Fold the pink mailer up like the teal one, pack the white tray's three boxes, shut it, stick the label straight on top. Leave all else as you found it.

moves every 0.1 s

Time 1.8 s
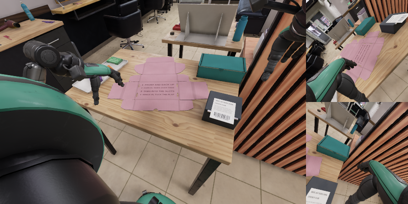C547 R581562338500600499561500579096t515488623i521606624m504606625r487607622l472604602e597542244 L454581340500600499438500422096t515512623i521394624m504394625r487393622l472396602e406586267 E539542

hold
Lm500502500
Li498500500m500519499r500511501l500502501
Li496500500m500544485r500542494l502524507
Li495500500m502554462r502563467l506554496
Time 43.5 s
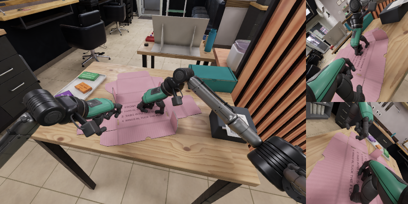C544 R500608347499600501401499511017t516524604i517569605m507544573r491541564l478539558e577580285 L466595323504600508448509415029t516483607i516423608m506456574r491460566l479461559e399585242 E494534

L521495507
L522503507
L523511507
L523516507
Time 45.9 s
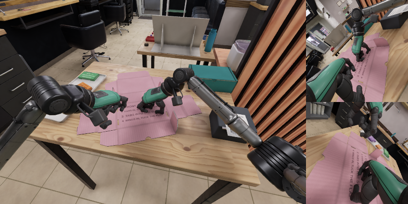C544 R500608347499600501401499511017t516524604i517569605m507544573r491541564l478539558e577580285 L470588323504600508448509415029t516483607i516423608m506456574r491460566l479461559e402585249 E494534

L478502497
L468506494
L464511493
L472522495
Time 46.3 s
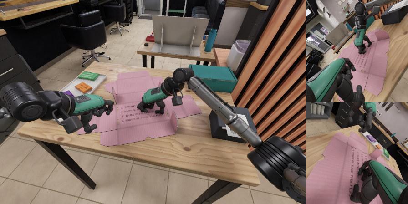C544 R500608347499600501401499511017t516524604i517569605m507544573r491541564l478539558e577580285 L457591320504600508448509415029t516483607i516423608m506456574r491460566l479461559e395582239 E494534

L485531498
L494532500
L498525501
L500514502
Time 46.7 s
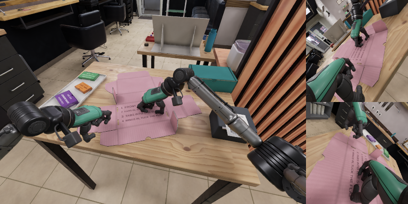C544 R500608347499600501401499511017t516524604i517569605m507544573r491541564l478539558e577580285 L455603320505600507448509415029t516483607i516423608m506456574r491460566l479461559e393583231 E494534

L500505502
hold
hold
L500509501
L500516502
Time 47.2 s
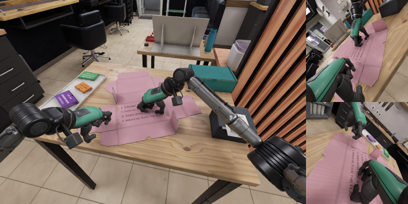C544 R500608347499600501401499511017t516524604i517569605m507544573r491541564l478539558e577580285 L455604320505600507448509415029t516483607i516423608m506456574r491460566l479461559e393583230 E494534

L501515502
L503510502
L506506503
L508503504
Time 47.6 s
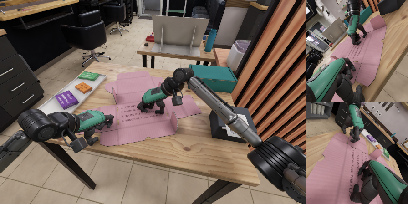C544 R500608347499600501401499511017t516524604i517569605m507544573r491541564l478539558e577580286 L456608320505600508448509415029t515483607i516423608m506456574r491460566l479461559e394585230 E494534

L508503503
L506503502
L505503502
L503502503t504499500
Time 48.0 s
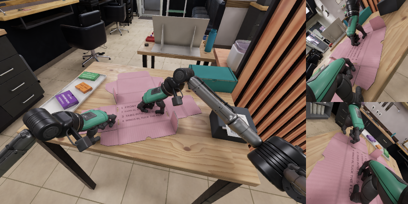C544 R500608347499600501401499511017t516524604i517568605m507544573r491541564l478539558e577580286 L458608321504600507448508415030t513485607i516423608m506456574r491460566l479461559e396585232 E494534

L503499503
L503495502t505498500
L505488502t505498499
L507482503t505497498
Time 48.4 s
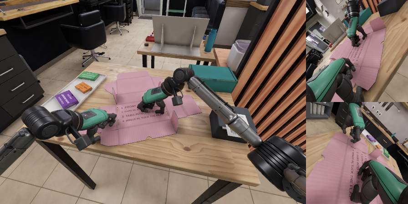C544 R500608347500600501401499511017t515524604i517568605m507544573r491541564l478539558e577580285 L459606321504600507448508415031t515485608i516423608m506456574r491460566l479461559e396585232 E494534

L512479505
L517478506
L522480507t504497498
L522484507t499500500
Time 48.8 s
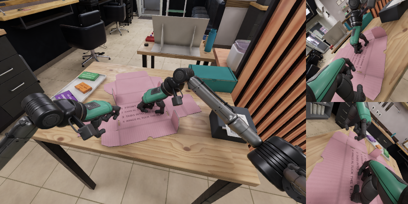C544 R500608347499600501401499511017t515524604i517568605m507544573r491541564l478539558e577580285 L465597322504600507448509415028t519482606i516423608m506456574r491460566l479461559e399586240 E494534

L522489507
L522495507t497502501
L522503507
L522511507
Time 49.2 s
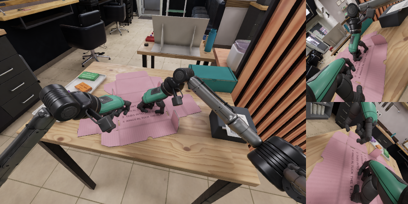C544 R500608347499600501401499511017t515524604i517568605m507544573r491541564l478539558e577580285 L474594324504600508448509415029t516483607i516423608m506456574r491460566l479461559e405587248 E494534

L523515507
L522518507
L518519506
L514520504
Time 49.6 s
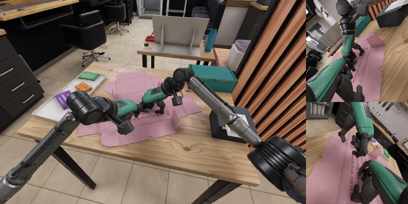C544 R500608347499600501401499511017t515524604i517568605m507544573r491541564l478539558e577580285 L483601327504600508448509415029t516484607i516423608m506456574r491460566l479461559e411590250 E494534

L509518503
L505514503
L502509502
L500503502
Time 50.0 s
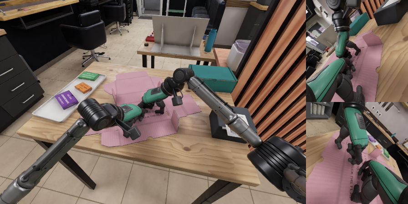C544 R500608347499600501401499511017t515524604i517568605m507544573r491541564l478539558e577580285 L486607327504600508448509415029t516484607i516423608m506456574r491460566l479461559e413592249 E494534

L497493501
L494484500
L488479499
L483478498
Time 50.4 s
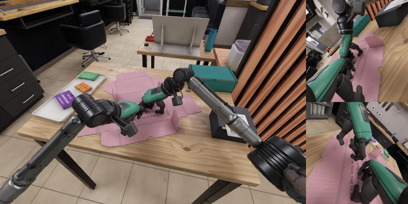C544 R500608347499600501401499511017t515524604i517568605m507544573r491541564l478539558e577580285 L483601327504600508448509415029t516484607i516423608m506456574r491460566l479461559e412591250 E494534

L478481497
L476484496
L477481496
L481478497
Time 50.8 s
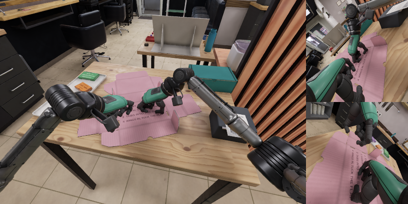C544 R500608347499600501401499511017t515524604i517568605m507544573r491541564l478539558e577580285 L474593324504600508449509415029t516484607i516423608m506456574r491460566l479461559e405587249 E494534

L489484499
hold
L499500502
hold
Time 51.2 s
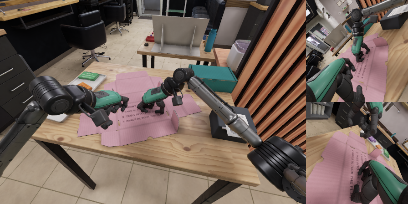C544 R500608347499600501401499511017t515524604i517568605m507544573r491541564l478539558e577580285 L471588324504600508448509415029t516484607i516423608m506456574r491460566l479461559e404586249 E494534

L498501502
L490502499
L480503495500499500500
L470506491500498500500
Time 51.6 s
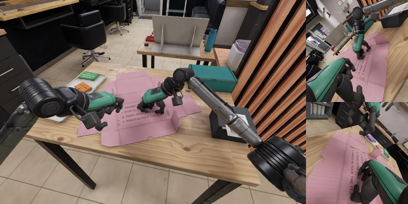C544 R500608347499600501401499511017t515524604i517568605m507544573r491541564l478539558e577580285 L466589322504600508449509414029t516484607i516423608m506456574r491460566l479461559e401585246 E494534

L465511490500497500500
L474522493
L486531497499499500500e495504474
L494531500
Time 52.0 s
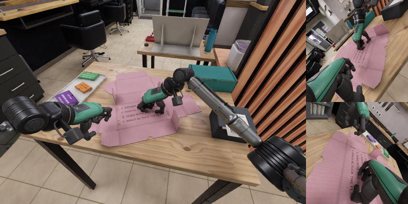C544 R500608347499600501401499511017t515524604i517568605m507544573r491541564l478539558e577580285 L457598319505600508451509413029t516484607i516423608m506456574r491460566l479461559e395584233 E494534

L499524501
L500514501
hold
hold
hold
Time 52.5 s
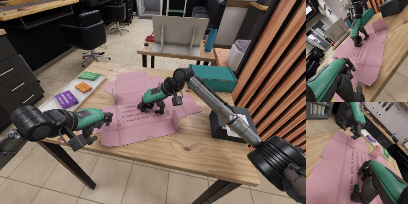C544 R500608347499600501401499511017t515524604i517568605m507544573r491541564l478539558e577580285 L457603318504600508451509413029t516484607i516423608m506456574r491460566l479461559e395585230 E494534

L499509502
L500516502
L501516502
L503510502
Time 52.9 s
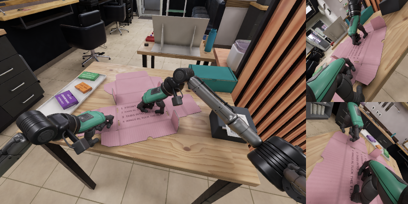C544 R500608347499600501401499511017t515524604i517568605m507544573r491541564l478539558e577580285 L457607319504600508451509413029t516484607i516423608m506456574r491460566l479461559e396586228 E494534

L506505503
L509504504
L508504504
L506504503
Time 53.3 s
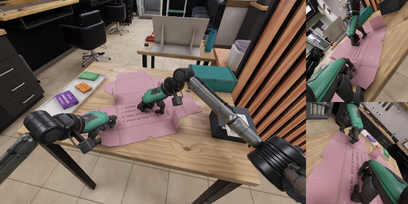C544 R500608347499600501401499511017t515524604i517568605m507544573r491541564l478539558e577580286 L459608320504600508451509413030t514484607i516423608m506456574r491460566l479461559e398588230 E494534

hold
L503503502
L502499502t503499499
L502495502
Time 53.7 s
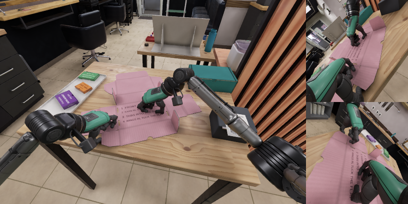C544 R500608347499600501401499511017t515524604i517568605m507544573r491541564l478539558e577580286 L460608320504600507451508413030t514484607i516423608m506456574r491460566l479461559e398588231 E494534

L504488503t504498499
L507483503t504498499
L512479504
L516479505t504499499
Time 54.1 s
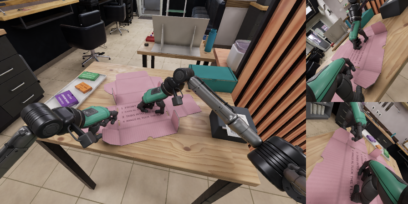C544 R500608347499600501401499511017t515524604i517568605m507544573r491541564l478539558e577580286 L462601320504600508451509413028t516483606i516423608m506456574r491460566l479461559e399587235 E494534

L521481507
L523484508
L523489508t501501500
L522495507
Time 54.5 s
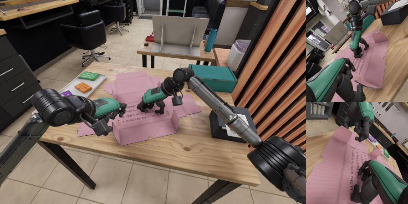C544 R500608347499600501401499511017t515524604i517568605m507544573r491541564l478539558e577580285 L471594322504600508451509413028t519482606i516423608m506456574r491460566l479461559e404589244 E494534

L522503508t499502500
L523510508
L523515508t498501500
L522518507
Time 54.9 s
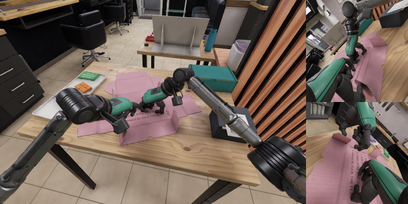C544 R500608347499600501401499511017t515524604i517568605m507544573r491541564l478539558e577580285 L480597325504600508451509413029t517483607i516423608m506456574r491460566l479461559e411591250 E494534

L518520506t499501500
L513520505
L509518504
L505515503
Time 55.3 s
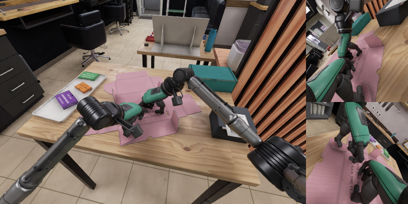C544 R500608347499600501401499511017t515524604i517568605m507544573r491541564l478539558e577580285 L486605327504600508451509413030t516484607i516423608m506456574r491460566l479461559e415593250 E494534

L503509502
L501505502
L498498502t501500500
L495490501
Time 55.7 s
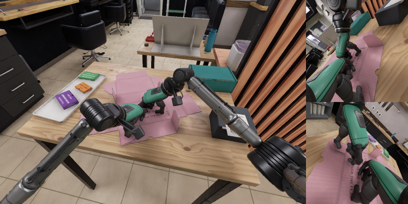C544 R500608347499600501401499511017t515524604i517568605m507544573r491541564l478539558e577580286 L487605327504600508451508413029t515484607i516423608m506456574r491460566l479461559e416593250 E494534

L489481499
L483478497
L477480496
L475483496
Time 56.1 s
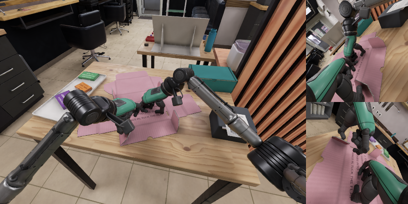C544 R500608347499600501401499511017t515524604i517568605m507544573r491541564l478539558e577580285 L480597325504600508452509413029t516484607i516423608m506456574r491460566l479461559e411591250 E494534

L477481496
L481478496
L489484499
L496494501
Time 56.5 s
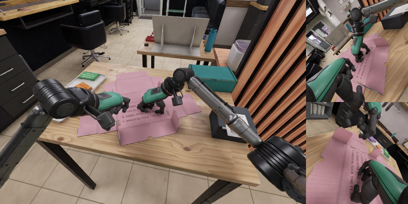C544 R500608347499600501401499511017t515524604i517568605m507544573r491541564l478539558e577580285 L473589323504600508451509413029t516484607i516423608m506456574r491460566l479461559e406588249 E494534

hold
hold
hold
hold
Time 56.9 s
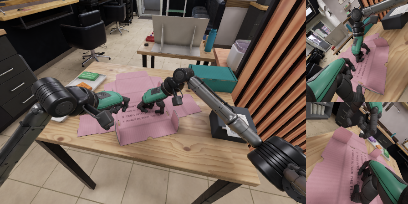C544 R500608347499600501401499511017t515524604i517568605m507544573r491541564l478539558e577580285 L473589323504600508451509413029t516484607i516423608m506456574r491460566l479461559e406588249 E494534

Lt500500501i500499502
Lt502504508i499493510
Lt503513515i499483516
Lt498522514i500479512
Lt498522507i501485505
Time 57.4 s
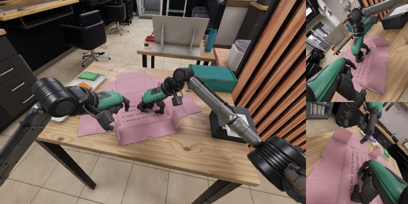C544 R500608347499600501401499511017t515524604i517568605m507544573r491541564l478539558e577580285 L473589323504600508451509413052t518497622i515404624m506456574r491460566l479461559e406588249 E494534

hold
Lt500506500i500495499
Lt499503500
hold
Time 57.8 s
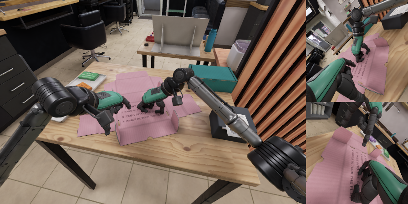C544 R500608347499600501401499511017t515524604i517568605m507544573r491541564l478539558e577580285 L473589323504600508451509413071t515512623i515395624m506456574r491460566l479461559e406588249 E494534

hold
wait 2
L500493500501502500500t500495501i500506502
L500486498502505501500t500493501i500509502
L500489496504510502500t500493502i500509502
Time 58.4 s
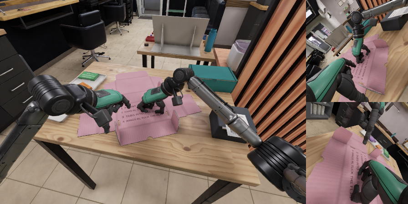C544 R500608347499600501401499511017t515524604i517568605m507544573r491541564l478539558e577580285 L473586322504600509449510415065t515508624i515400625m506456574r491460566l479461559e406587250 E494534

L500496494506513503500t500487502i500514502m500500498r499499498l500499499
L500501492507515503500t500495500i500503500m499500500r499500500l500500501
L500501491507516503500t500494501i500506501m500500499r500500499l500500499
L500502491507516504500t500505499i500497499m500500501r500500501l500500501
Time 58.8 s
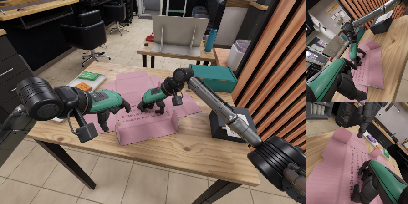C544 R500608347499600501401499511017t515524604i517568605m507544573r491541564l478539558e577580285 L473585319502598518432515429051t515499625i515409626m506456573r490460565l479461559e402585246 E494534

L500502492507516504500t500500499i500501499
L500502492507516503500t500501499
L499501492507516503500t500496499i500503499
L499501492506515503500t500496500i500505500
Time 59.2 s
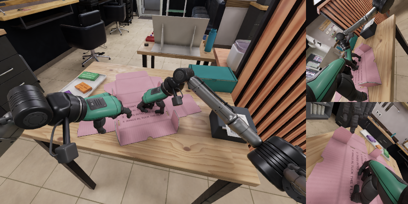C544 R500608347499600501401499511017t515524604i517568605m507544573r491541564l478539558e577580285 L473585315502596528416517448051t515499625i515411625m506456574r490460566l478461560e397583241 E494534

L500501493506513503500t500494500i500506500
L500502495505511503500t500495500
L500502497503508502500t500496500i500505500
L499503499501504501500t500496500i500504500
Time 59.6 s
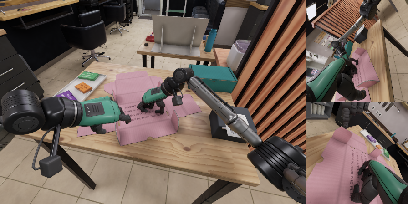C544 R500608347499600501401499511017t515524604i517568605m507544573r491541564l478539558e577580285 L473585312503594535408516464041t515493624i515417625m506456574r490460566l478461560e394581239 E494534

L499504501t500494500i500505500
L499505502t500496500i500504500
L500505502t500494500i500505500
L500505502t500497500i500504500
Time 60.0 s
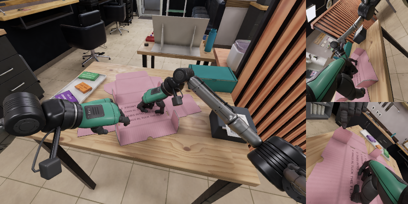C544 R500608347499600501401499511017t515524604i517568605m507544573r491541564l478539558e577580285 L473587312503594535408516465033t515487624i515423625m506456574r490460566l478461560e394581238 E494534

L500505502t500494500i500505500
L500505501t500496500i500504500
L500505501t500494500i500504500
L499504502i500504500
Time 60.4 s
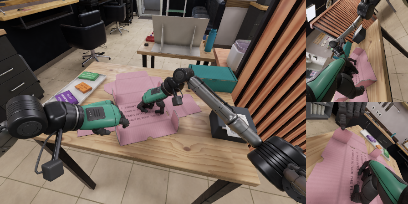C544 R500608347499600501401499511017t515524604i517568605m507544573r491541564l478539558e577580285 L473588312503594535408516465024t515481625i516428625m506456574r490460566l478461560e394582237 E494534

L499504502t500496500i500504500
L500505502t500496500i500504500
L500505502t499495500i499504500
L500505502t499495500i499504500
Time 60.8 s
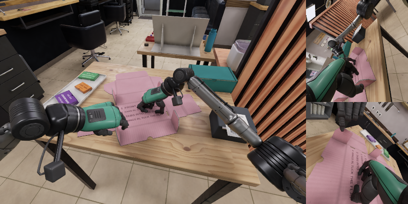C544 R500608347499600501401499511017t515524604i517568605m507544573r491541564l478539558e577580285 L473590312503594535408516465016t515476625i515433625m506456574r490460566l478461560e394582236 E494534

L499506501t500495500i500505500
L499511501t500495500i500505500
L500515502t500495500i500505500
L500514502t500495500i501505500
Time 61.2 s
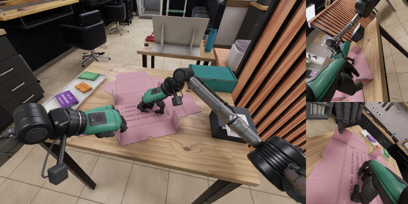C544 R500608347499600501401499511017t515524604i517568605m507544573r491541564l478539558e577580285 L473594312503594535408516465007t515470625i515439626m506456574r490460566l478461560e393583234 E494534

L500510502t500495500
Lt500496499i500504499
L500503501t501489496i502511496m500500498r500500498l501500498
L500501501t500498500i500501500m500500501r500500501l501500500
